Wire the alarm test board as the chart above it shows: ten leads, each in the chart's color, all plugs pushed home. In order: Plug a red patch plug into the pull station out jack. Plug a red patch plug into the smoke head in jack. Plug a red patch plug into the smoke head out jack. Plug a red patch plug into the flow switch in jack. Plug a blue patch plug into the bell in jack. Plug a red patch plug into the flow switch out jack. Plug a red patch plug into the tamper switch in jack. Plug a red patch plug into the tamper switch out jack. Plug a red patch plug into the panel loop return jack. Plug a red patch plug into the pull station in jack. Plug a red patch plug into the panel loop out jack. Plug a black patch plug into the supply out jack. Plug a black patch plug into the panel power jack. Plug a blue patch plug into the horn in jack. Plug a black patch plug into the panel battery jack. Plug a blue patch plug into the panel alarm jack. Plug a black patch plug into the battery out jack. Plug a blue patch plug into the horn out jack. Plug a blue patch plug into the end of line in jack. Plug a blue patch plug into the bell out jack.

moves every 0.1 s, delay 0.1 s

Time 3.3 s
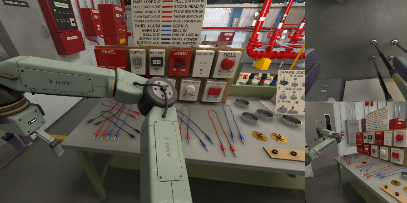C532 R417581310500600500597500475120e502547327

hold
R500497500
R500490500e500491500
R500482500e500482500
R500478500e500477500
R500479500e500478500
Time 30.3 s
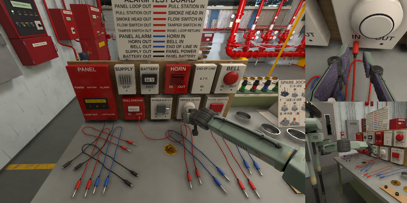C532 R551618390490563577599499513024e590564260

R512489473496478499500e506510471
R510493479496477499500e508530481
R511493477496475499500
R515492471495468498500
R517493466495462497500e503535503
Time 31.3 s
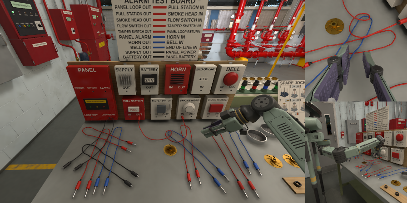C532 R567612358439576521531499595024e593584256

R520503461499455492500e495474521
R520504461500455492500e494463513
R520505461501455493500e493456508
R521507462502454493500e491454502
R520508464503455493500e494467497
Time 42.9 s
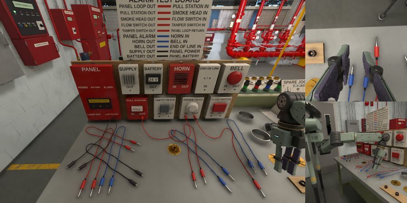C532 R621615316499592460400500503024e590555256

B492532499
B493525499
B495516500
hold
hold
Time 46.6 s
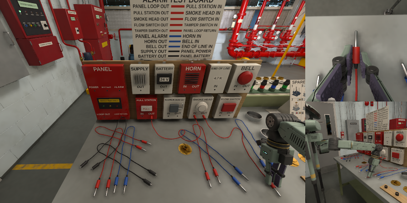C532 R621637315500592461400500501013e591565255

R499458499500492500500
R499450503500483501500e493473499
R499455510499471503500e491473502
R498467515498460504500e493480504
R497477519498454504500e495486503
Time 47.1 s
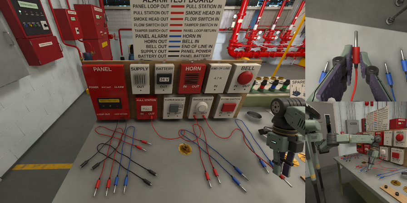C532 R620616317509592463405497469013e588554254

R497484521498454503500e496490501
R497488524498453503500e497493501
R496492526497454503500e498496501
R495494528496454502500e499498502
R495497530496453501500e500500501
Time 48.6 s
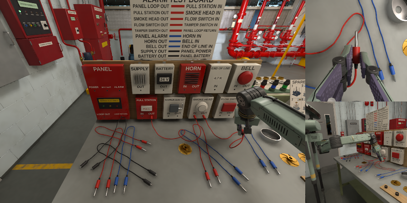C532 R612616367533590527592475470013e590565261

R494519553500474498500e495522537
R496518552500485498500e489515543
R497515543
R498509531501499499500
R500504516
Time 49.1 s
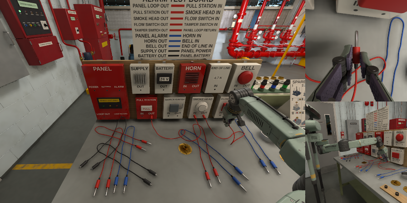C532 R609623390525590536596472502013e586572278

hold
hold
hold
hold
R500501504500500501500
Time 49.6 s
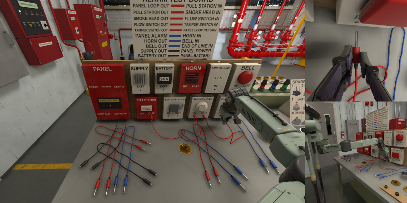C532 R609624394526589537596472501013e585573281

R500501508
R500501510
R500500510
R500499509503499500500
R500499508507498500500
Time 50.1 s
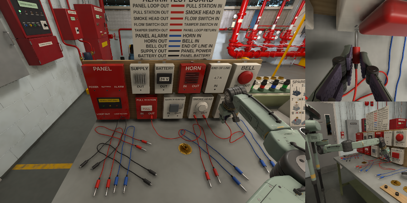C532 R609625398525589538596473501013e583574286

R500500505514496500500
R500500502520494500500e518514463
R500500500523494501500
R499500499523494501500
R499501500521494501500
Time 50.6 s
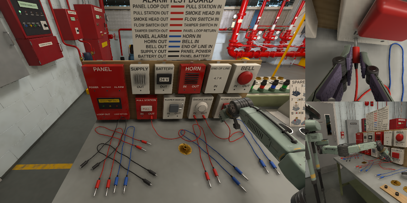C532 R610625399520572567596473500013e590584268

R499501502518494501500
R498501507512496500500
R497501512505498500500
R497501515
R497502518
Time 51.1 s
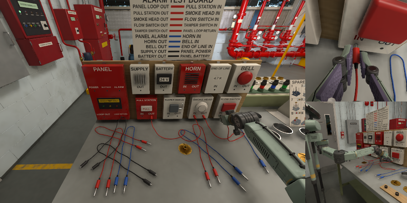C532 R609625402516560579596473501013e591592264

R497503514
R497502508
hold
hold
R499501504501499500511
R499501503
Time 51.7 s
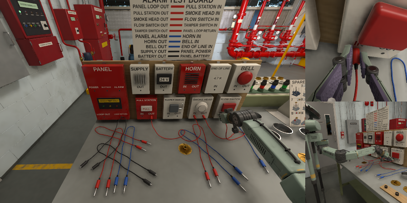C532 R609625404517560579596473501013e591592266

R500502500
R501500498e501495499
R501493490
R500485479499502500500
R497478467498510501500
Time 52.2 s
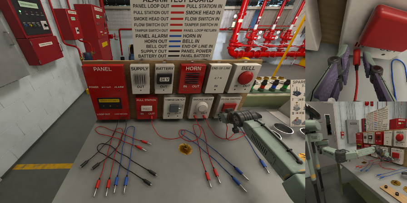C532 R609624402516559579596473501024e591591264

R495476458496520503500
R493479457494532505500
R492484460494542506500e499474505
R492488463495546507500e496474521
R493491463495547508500e493476531
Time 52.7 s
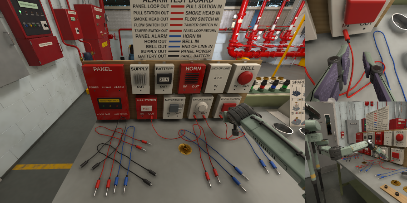C532 R606613381547566559587478456024e592579257

R493494463496548509500e492483533
R492496463498548509500e491490534
R492499462499548509500e490481528
R492501462500547509500e488467522
R493502462502547509500e487459515
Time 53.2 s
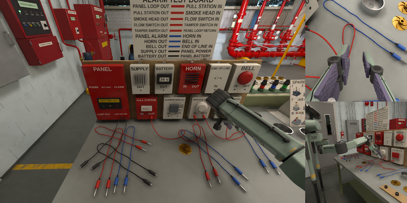C532 R602611362563577508529487405024e588569271

R493504462503547509500e487460509
R493507463505548508500e491472504
R492508465506549507500e494481499
R493511467508548506500e500493494
R493513470508546505500e504501488
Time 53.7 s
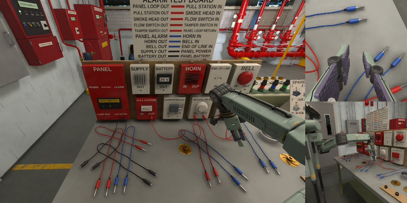C532 R598614345545585473456494410024e585556272

R493519471508544503500e505499483
R493524473507539502500e506501480
R494526479505526501500e507507482
R496525488502511501500e506511490
R498515496
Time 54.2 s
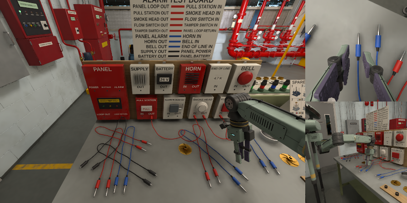C532 R594626330516592463408500460024e588559263

R500506499
hold
hold
hold
hold
R501508498500498500500
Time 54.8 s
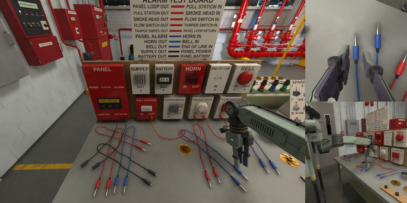C532 R594629330516592463408500461024e588559263

R501516497501497500500
R501520498
R501518499
R500513501
R499507500
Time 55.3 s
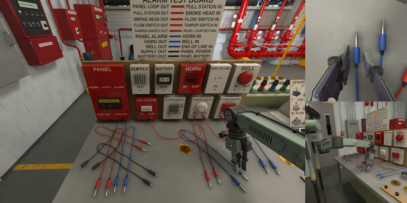C532 R595636329517592464409500458024e589563262

hold
R500502500
hold
R500502500500500500476
hold
hold
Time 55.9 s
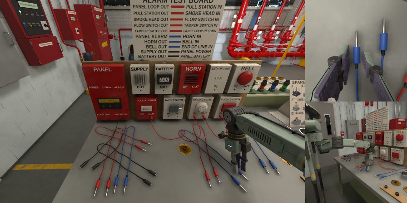C532 R595637329517592465409501459020e589564262

hold
hold
hold
hold
hold
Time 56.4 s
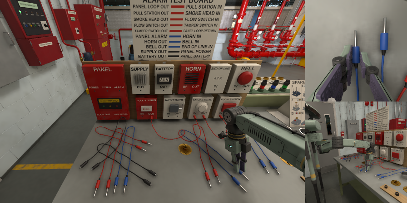C532 R595637329517592465409501459013e589564262

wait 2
R500490498
R501476497499499501500e497486495
R504459499499494501500e494477495
R507449502499487502500e492473497
R508451507497474504500e493478499
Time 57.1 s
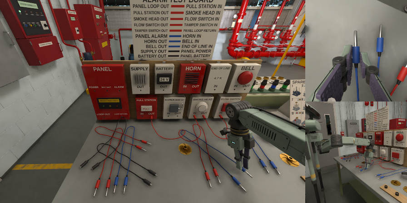C532 R596625329518592465412500453013e587555260

R510458513496463505500e494483502
R510465517494457504500e494486504
R510471519494455503500e494488504
R510474522493454503500e495491505
R510475524493455502500e495492505
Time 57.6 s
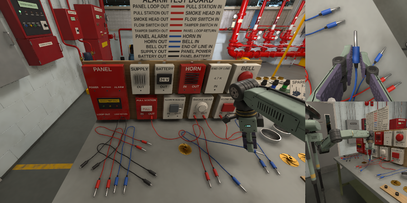C532 R601605336532591475462488408013e584549261

R510477526493455501500e496493504
R511479526493456499500e497494503
R512478529493455498500e497495502
R511479530493455497500e501504502
R511480531494455496500e505511501
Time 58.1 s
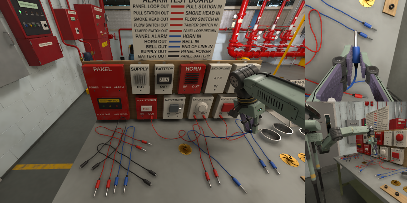C532 R606594349544589492532476408013e583546263

R512481532495455495500
R511482533496456494500e506515501
R510482534496457494500e506518504
R510483539497459493500e503514509
R511483546499461493500e498507517
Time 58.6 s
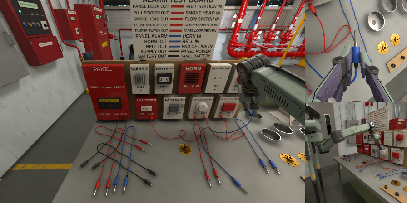C532 R612583368545586523587463468013e585554266

R509486551500473495500e491504531
R507490552500485497500e484501542
R503495544500493498500
R500497531
R500499515
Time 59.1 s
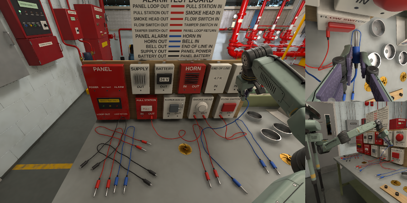C532 R616578391539584537591458500013e579555284

R500500505
hold
hold
R500500504
R500500509500500501500
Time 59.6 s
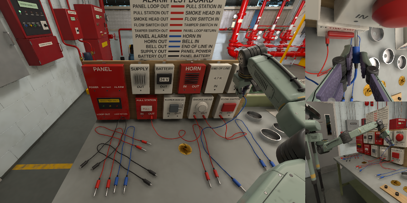C532 R616578394540584538590457500013e578555286

R499500511
R499500510501500500500
R500500509503499500500
R501500507506497500500
R500500505512493500500
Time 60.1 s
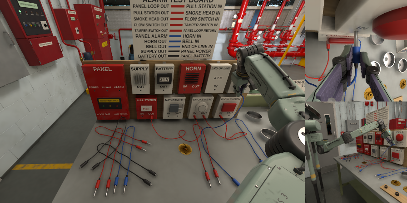C532 R616578399539583540591458499013e576556290

R500500502518491500500
R500500500521489501500e528523456
R499500500521489501500
R499500500520490500500
R499501502518491500500
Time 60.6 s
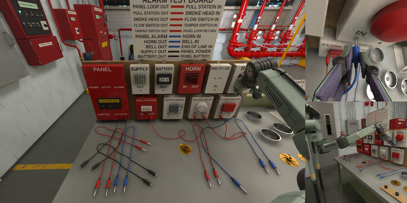C532 R616578399530565570591458500013e588569270

R498501507511494501500
R497502512
R497501515
R497502517
R497502515
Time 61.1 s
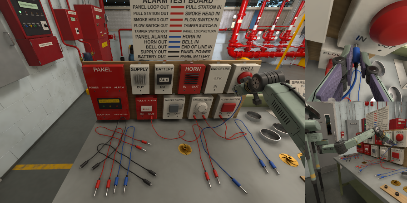C532 R616578402525556579591458501013e590574269

hold
R497502507
hold
hold
R498501505501499500511
R499501503
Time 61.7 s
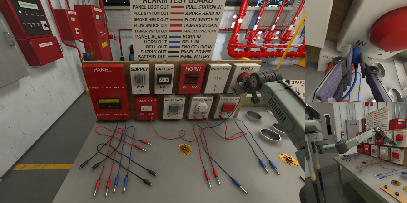C532 R616578404525556579591458501015e589574271

R500502500
R501501496
R500497486e504498486
R497495474499497500500e506496474
R492498462497487501500
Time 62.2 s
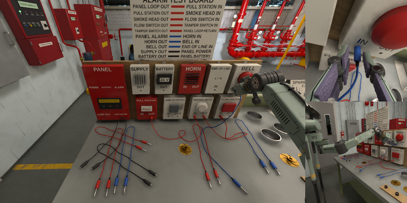C532 R615577399524556580591458502024e590573265

R488503455495476503500
R486507456493467504500
R484510459491460504500
R481513463490456502500e498507513
R479515464490455501500e496498522
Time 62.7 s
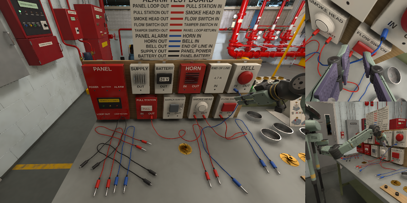C532 R608581377476566572575466556024e592581258

R478517464490455499500e494492528
R477519465490456498500
R476521466490456496500
R475522467491457494500e492484525
R474523467492456493500e492476513
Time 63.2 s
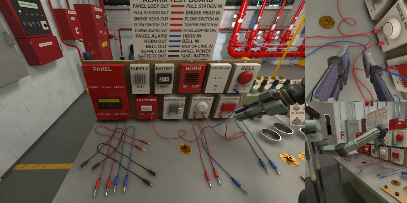C532 R596591359441577526511476597024e589577271

R474524466493456492500e494473507
R474526467494456491500e495474503
R475526469496456490500e496476499
R475526470498455490500e496474496
R476527470499455490500e497478492
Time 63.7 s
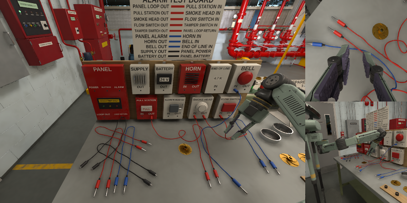C532 R584603344452585480443487581024e588567271

R477528472501455490500e500488490
R478530474503455491500e503498487
R480533476504460493500e505504485
R481536477504467494500e506508484
R486534483503479497500e505510488
